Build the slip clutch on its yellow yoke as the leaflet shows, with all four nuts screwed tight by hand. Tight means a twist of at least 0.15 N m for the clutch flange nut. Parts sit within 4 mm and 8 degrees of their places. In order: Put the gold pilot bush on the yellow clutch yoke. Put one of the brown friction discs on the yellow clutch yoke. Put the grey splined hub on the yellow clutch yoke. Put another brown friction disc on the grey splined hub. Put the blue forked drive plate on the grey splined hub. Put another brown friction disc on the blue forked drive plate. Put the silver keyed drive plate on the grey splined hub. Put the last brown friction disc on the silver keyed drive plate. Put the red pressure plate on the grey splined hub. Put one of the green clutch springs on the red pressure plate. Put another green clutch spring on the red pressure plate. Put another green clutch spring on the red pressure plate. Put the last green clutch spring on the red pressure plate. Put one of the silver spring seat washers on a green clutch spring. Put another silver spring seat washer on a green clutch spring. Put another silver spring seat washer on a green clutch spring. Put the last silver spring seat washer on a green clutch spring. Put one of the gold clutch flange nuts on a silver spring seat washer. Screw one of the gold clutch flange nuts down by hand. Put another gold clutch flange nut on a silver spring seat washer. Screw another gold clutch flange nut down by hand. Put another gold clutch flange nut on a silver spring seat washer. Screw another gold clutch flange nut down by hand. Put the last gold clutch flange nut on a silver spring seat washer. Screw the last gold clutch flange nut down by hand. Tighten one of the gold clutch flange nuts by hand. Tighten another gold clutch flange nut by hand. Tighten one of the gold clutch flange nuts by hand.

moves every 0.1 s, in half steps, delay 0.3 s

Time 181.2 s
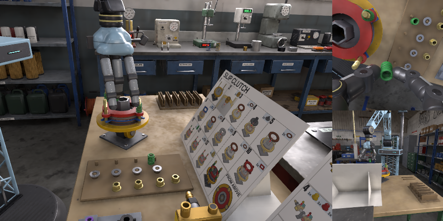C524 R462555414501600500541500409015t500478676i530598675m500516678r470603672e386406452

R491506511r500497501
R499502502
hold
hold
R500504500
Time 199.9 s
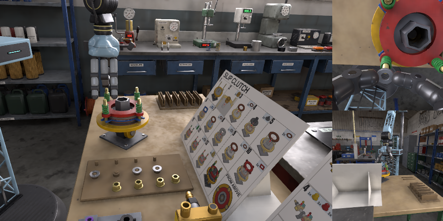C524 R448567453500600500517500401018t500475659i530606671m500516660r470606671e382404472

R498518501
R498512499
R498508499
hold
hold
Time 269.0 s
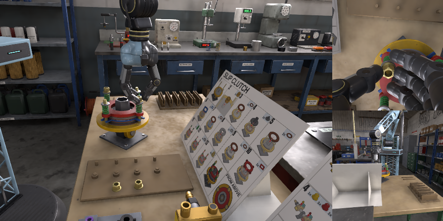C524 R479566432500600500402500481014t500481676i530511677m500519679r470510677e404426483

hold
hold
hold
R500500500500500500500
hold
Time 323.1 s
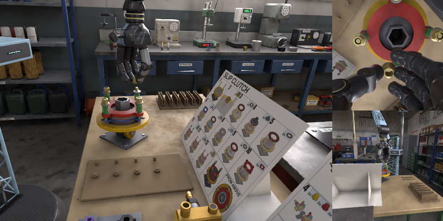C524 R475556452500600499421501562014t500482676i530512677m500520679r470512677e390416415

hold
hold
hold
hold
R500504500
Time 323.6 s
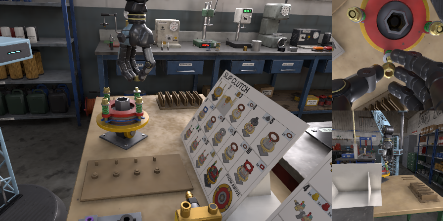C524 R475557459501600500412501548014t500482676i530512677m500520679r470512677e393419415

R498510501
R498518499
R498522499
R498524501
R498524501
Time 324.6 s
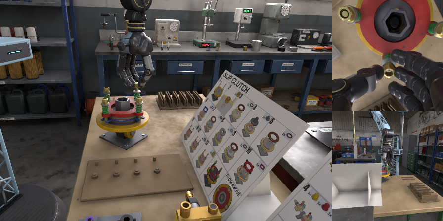C524 R475564459500600500412500548014t500482676i530512677m500520679r470512677e396422415

hold
hold
R500500500500522500500
R499500498501548502500
R499500498501574502500
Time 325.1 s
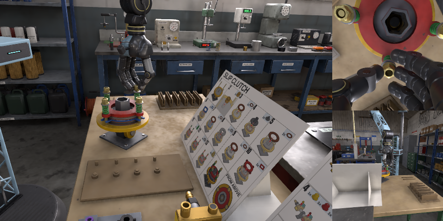C524 R474567459500600500412500548014t500482676i530512677m500520679r470512677e397423415

R499500498500590500500
R499498498500600500500
R499500498500604500500
R499500496498604501500
R498500499498604501500
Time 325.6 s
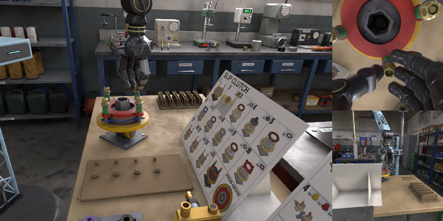C524 R474567459500600500444500583014t500482676i530512677m500520679r470512677e397420421

R498500499498606501500
R498500499500606500500
R498500501500604500500
R498500501498604501500
R498500501498604501500
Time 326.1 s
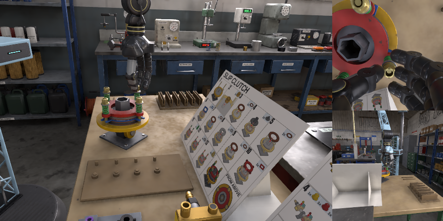C524 R474567458500600500535500594014t500482676i530513677m500520679r470512677e396415434

R499500502498604501500
R498500501500604500500
R499502502500604500500
R499502502500606500500
R501500502498604501500
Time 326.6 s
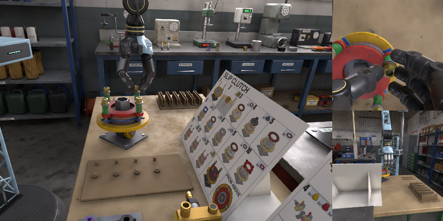C524 R474567459500600500596500527014t500482676i530513677m500520679r470512677e395413447

R501500502498604501500
R501502502498604501500
R501502502500604500500
R501502502500604500500
R501502502500604500500
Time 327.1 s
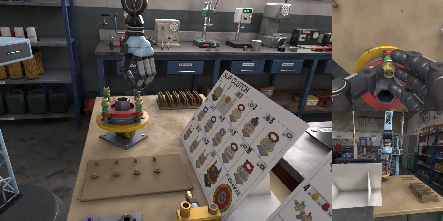C524 R474567459500600500578500438014t500482676i530513677m500520679r470512677e395412460

R502502501499606502500
R502502499499606502500
R502502499498604501500
R500502500500604500500
R500502500500604500500
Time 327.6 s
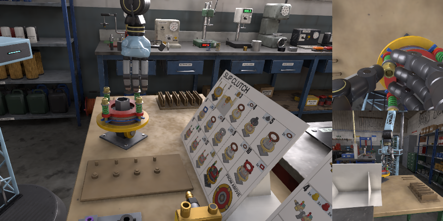C524 R474567459500600500495500400014t500482676i530513677m500520679r470512677e395414472

R502502499498604501500
R500502500498588501500
R500502500500550500500
R500502500500516500500
hold
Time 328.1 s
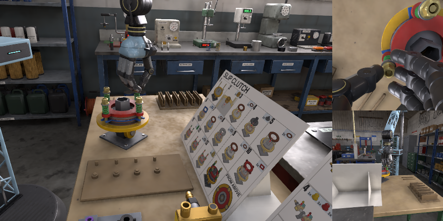C524 R475566459500600500416500446014t500482676i530513677m500520679r470512677e395417485

hold
R498502501500492500500t500503499m500493498
R499502502500484500500t500501500m500499500
R499502502500480500500t500499500m500501500r500501500
R496502501500474500500i500501500
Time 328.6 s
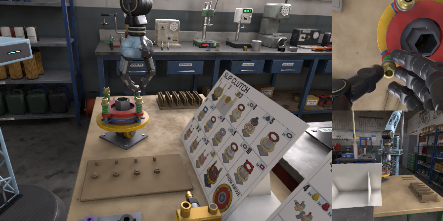C524 R475567459500600500406500466014t500482676i530513677m500520679r470512677e395419489

R496500499500446500500t500499500i500502500m500501500r500502500
R496500499500416500500t500499500i500503500m500501500r500502500
R497500497502400499500t500496499i500505500m500504500r500505500
R497498497502396499500t500492499i500509501m500506500r500510501
R499498496502394499500t500491499i500510501m500506499r500510501
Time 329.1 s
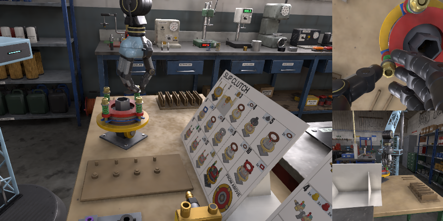C524 R474567459500600500417500444018t500480677i530513677m500521679r470513677e395417485

R499498498500394500500t500494500m500503500
R500500500500394500500t500498500m500500499r500504500
R500498500502394499500m500498500
R499500498502394499500
R501500496502394499500m500499500
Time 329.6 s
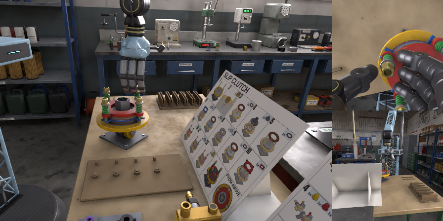C524 R474567459500600500495500400032t500472676i530524678m500527678r470524678e395414472

R501500498500394500500
R501498498500394500500
R500500500502394499500
R499500498502394499500
R501500498500394500500
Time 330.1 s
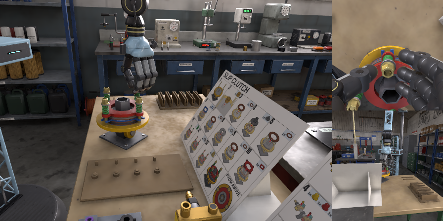C524 R474567459500600500579500439031t500472676i530525678m500526678r470525678e395413460

R502500499500394500500
R502500499501394502500
R500500500501394502500
R502500499502394499500
R501500502502394499500
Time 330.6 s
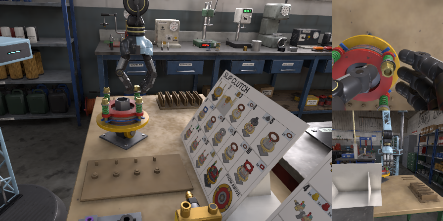C524 R474567459500600500595500531031t500472676i530525678m500526678r470525678e396413447

R500498500500394500500
R500500500500396500500e504516443
R502500499502398499500
R501500498502398499500
R500500500500398500500
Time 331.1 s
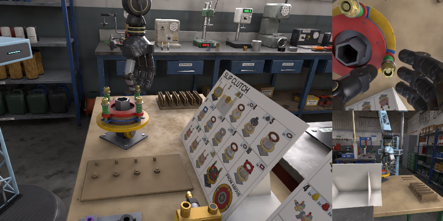C524 R474567459500600500529500596031t500472676i530525678m500526678r470525678e396415435

R499500502500400500500
R501500502500400500500
R500500500500398500500
R498500501500400500500
R499500502500402500500
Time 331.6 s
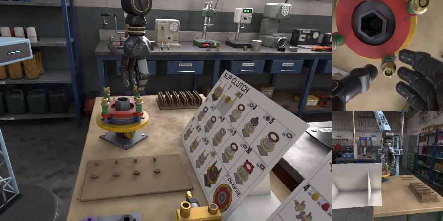C524 R474567459500600500441500581031t500472676i530525678m500526678r470525678e397420421

R500500500500402500500
R499502498501402502500
R499500498501410502500
R498500501502442499500
hold
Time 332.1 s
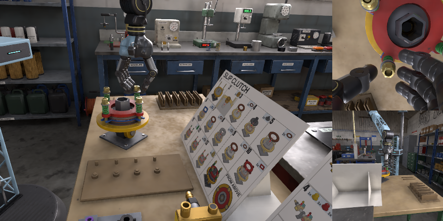C524 R474567459500600500400500503031t500472676i530525678m500526678r470525678e398427408

hold
hold
R499500498498494501500t500502500i500498500m500498500r500498500
R500500500498488501500t500505500i500495500m500494500r500495500
R502500501500496500500t500509500i500491500m500491500r500491500
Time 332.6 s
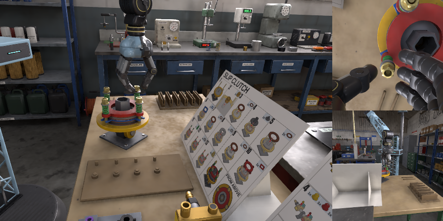C524 R474567459500600500408500461031t500472676i530525678m500526678r470525678e398431402

R502500499500514500500t500511500i500495500m500494500r500494500
R502500499500548500500t500505500i500495500m500494500r500495500
R502500499500580500500t500505500i500496500m500500499r500495500
R504500499500596500500t500504498i500497499m500495498r500498499
R501500498499598498500t500512495i500494498m500490497r500495498
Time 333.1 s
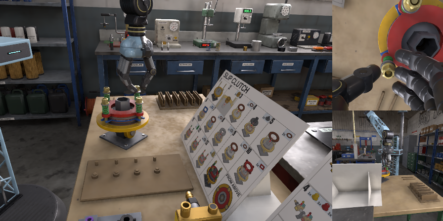C524 R474567459500600500408500460018t500479676i530519678m500520679r470519678e399431402

R502500499499598498500t500516492i500493496m500486495r500493496
R500498500500598500500t500514494i500494498r500494498
R499498498500600500500i500496498m500485495r500495498
R499498498500602500500t500513495i500498500m500484495r500498500e497478545
R500498500498602501500t500512495
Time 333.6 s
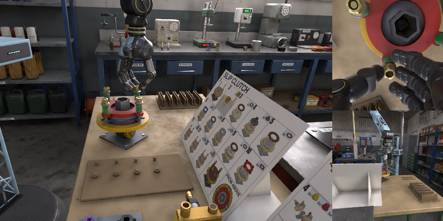C524 R475567459500600500408500539014t500483675i530512676m500521679r470513676e398424414

R500498500498602501500
R500498500498600499500t500511496
R500500500499602498500t500510496m500484495
R500500500499604498500t500509496i500501500m500485495r500501500
R500500500500606500500t500509497i500501501m500486496r500501501
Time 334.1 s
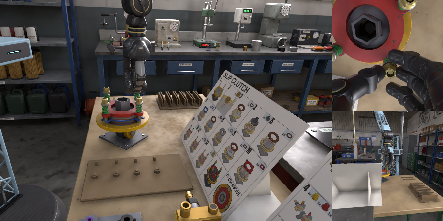C524 R474567458499600500475500597014t500484675i530508675m500522679r470508675e397418426

R500500500498606501500t500508497
R500500500498606501500i500501501r500501501
R500500500498606501500t500508497i500501500m500487496r500501500
R500500500498606501500t500507497m500489496
R500502500498606501500i500502500r500502500
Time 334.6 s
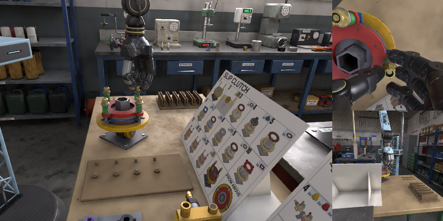C524 R474567458500600500563500578014t500483675i530509676m500521679r470509676e396414439

R498502501499606498500m500488496
R498502499499606498500r500501500
R498502499498606501500t500509496i500499500m500488496r500499500
R500502500499606502500t500510496m500487496r500498500
R498502501498606501500t500511496i500498500
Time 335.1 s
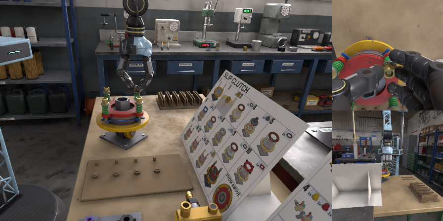C524 R474567459500600500600500493014t500482675i530511676m500520679r470511676e395413452

R498502499498606501500
R498502501500606500500
R500502500500608500500t500509497
R499502498498608501500t500508497i500501500m500488496r500501500
R500502500499606502500t500507497
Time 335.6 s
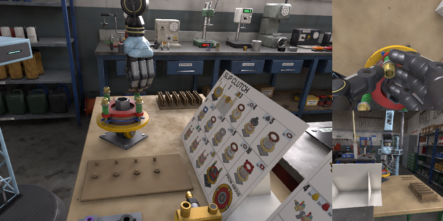C524 R474567459500600500551500414014t500483675i530510676m500521679r470509676e395413465

R500502500499606502500i500502500r500502500
R498504501500606500500t500506498
R498504501498604501500
R498502501498602501500t500508497i500499500m500488496r500499500
R500504500498590501500t500509497m500487496
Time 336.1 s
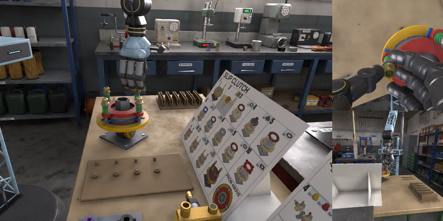C524 R474567459500600500459500409014t500483675i530510676m500520679r470510676e395415478

R498504501500554500500
hold
hold
hold
R499502502501490502500t500505498m500492497
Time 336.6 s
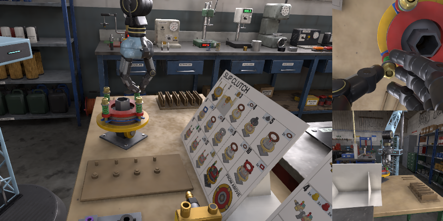C524 R475567459500600500406500466014t500483675i530510676m500520679r470510676e395419489

R497502503501484502500t500501500m500498500
R496502501500480500500t500499500i500501500m500501500r500501500
R496502501500474500500
R496502499500446500500t500499500i500502500m500501500r500502500
R495502497500416500500i500502500m500501500r500502500
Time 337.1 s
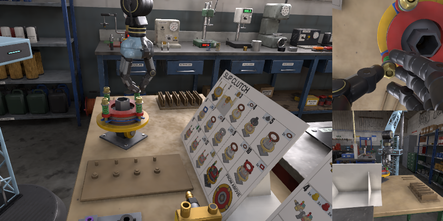C524 R475567459500600500407500462015t500483676i530510676m500521679r470510676e395419488

R497500497502400499500t500497499i500504500m500504499r500504500
R496498499502396499500t500493499i500510501m500506499r500510501
R498498499500394500500t500491499i500512502r500512502
R497498497500392500500m500502500
R499500498502392499500t500497500i500506501r500506501
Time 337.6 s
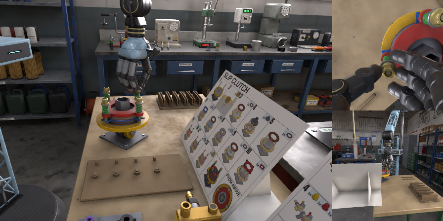C524 R474568459500600500441499419020t500479676i530512676m500522679r470512676e395416481

R501500498502394499500
R501498498500394500500
R499498498501394502500i500501500r500501500
R499500498501394502500
R501500498502394501500
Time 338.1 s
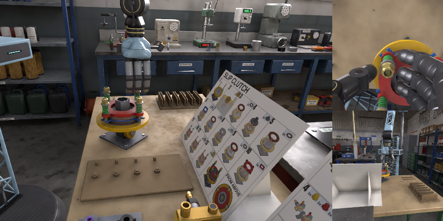C524 R474568459500600499533499406032t500471675i530524678m500527679r470524678e395413468

R502500499502394499500
R502500499502394499500
R499500498500394500500
R499500498501394502500
R500500500501394502500
